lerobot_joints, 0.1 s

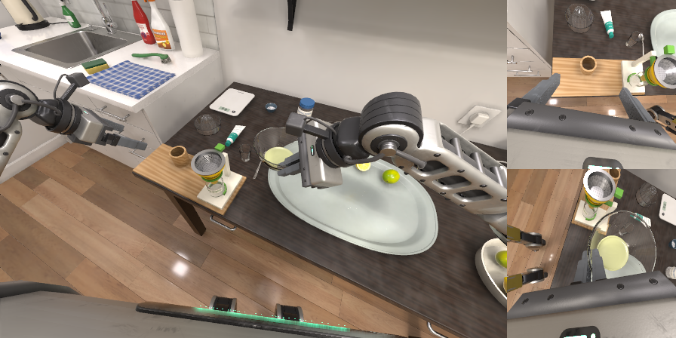R joints 51 39 -55 131 -118 80 -25, 366 -32 250, 25 52 -82, 93 11 36, 5. L joints 4 54 13 106 -107 80 -24, 456 388 226, 51 -32 -80, -53 -85 0, 110. Torso joints 450. Base. Head 6 52. Camera 115 8 566, 61 7 -79, 11 -99 0
{"right_j1.pos": 50.5, "right_j2.pos": 39.0, "right_j3.pos": -55.4, "right_j4.pos": 131.3, "right_j5.pos": -117.8, "right_j6.pos": 80.1, "right_j7.pos": -24.6, "right_grip.pos": 4, "left_j1.pos": 4.3, "left_j2.pos": 54.2, "left_j3.pos": 13.0, "left_j4.pos": 106.1, "left_j5.pos": -107.1, "left_j6.pos": 80.4, "left_j7.pos": -23.8, "left_grip.pos": 100, "t1.pos": 450.2, "forward.pos": 0.0, "left.pos": 0.0, "turn_left.pos": 0.0, "pan.pos": 6.1, "tilt.pos": 52.1}

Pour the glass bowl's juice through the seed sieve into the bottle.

{"right_j1.pos": 52.7, "right_j2.pos": 31.1, "right_j3.pos": -58.0, "right_j4.pos": 128.8, "right_j5.pos": -115.7, "right_j6.pos": 80.8, "right_j7.pos": -26.1, "right_grip.pos": 0, "left_j1.pos": 4.3, "left_j2.pos": 54.2, "left_j3.pos": 13.1, "left_j4.pos": 106.1, "left_j5.pos": -107.0, "left_j6.pos": 80.4, "left_j7.pos": -23.9, "left_grip.pos": 100, "t1.pos": 450.3, "forward.pos": 0.0, "left.pos": 0.0, "turn_left.pos": 0.0, "pan.pos": 6.1, "tilt.pos": 52.1}
